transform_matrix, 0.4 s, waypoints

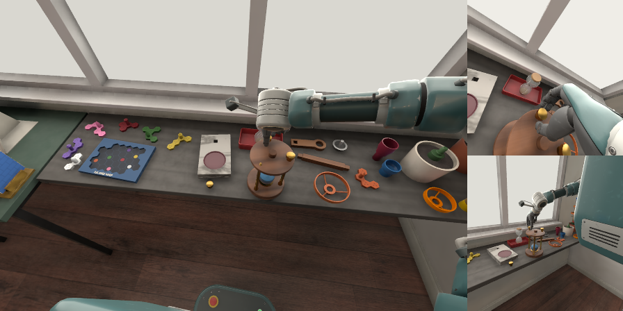R 556 -22 199, 1 0 -100, 98 -21 1, 30, tips 15 24 124, 24 69 125, 6 69 125, -10 41 64, -21 40 56. Base. Camera 127 10 661, 59 11 -80, 18 -98 0
matrix: 0.211 0.978 0.008 0.556 0.978 -0.211 0.000 -0.022 0.001 0.008 -1.000 0.199; gripper: 0.030; thumb: 0.015 0.024 0.124; index: 0.024 0.069 0.125; middle: 0.006 0.069 0.125; ring: -0.010 0.041 0.064; little: -0.021 0.040 0.056
base: 0.000 0.000 0.000

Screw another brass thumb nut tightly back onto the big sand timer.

matrix: -0.516 0.856 0.011 0.557 0.856 0.516 0.011 -0.023 0.004 0.015 -1.000 0.201; thumb: 0.014 0.024 0.124; ring: -0.010 0.040 0.065; little: -0.021 0.040 0.058
